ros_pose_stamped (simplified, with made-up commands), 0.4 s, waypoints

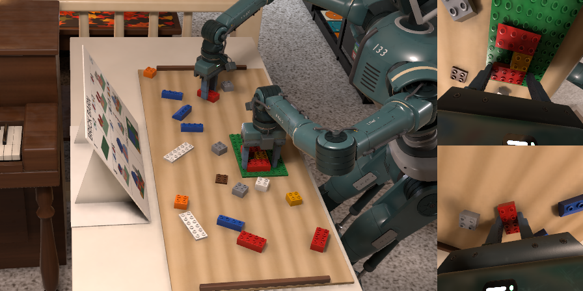R 537 -192 27, 0 0 -100, 59 81 0, 30. L 403 158 33, -1 0 -100, -99 -16 1, 72. Base. Camera 652 1668 1189, -7 -80 -59, -100 2 9
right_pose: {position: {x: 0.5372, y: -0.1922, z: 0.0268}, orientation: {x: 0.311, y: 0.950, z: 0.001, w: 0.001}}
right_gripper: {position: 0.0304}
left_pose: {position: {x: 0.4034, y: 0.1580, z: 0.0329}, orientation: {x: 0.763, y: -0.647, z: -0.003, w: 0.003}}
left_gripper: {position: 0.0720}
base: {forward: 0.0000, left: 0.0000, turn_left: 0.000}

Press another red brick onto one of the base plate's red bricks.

right_pose: {position: {x: 0.5372, y: -0.1908, z: 0.0381}, orientation: {x: 0.307, y: 0.952, z: 0.001, w: 0.001}}
right_gripper: {position: 0.0000}
left_pose: {position: {x: 0.4041, y: 0.1592, z: 0.0436}, orientation: {x: 0.763, y: -0.647, z: -0.005, w: 0.005}}
left_gripper: {position: 0.0744}
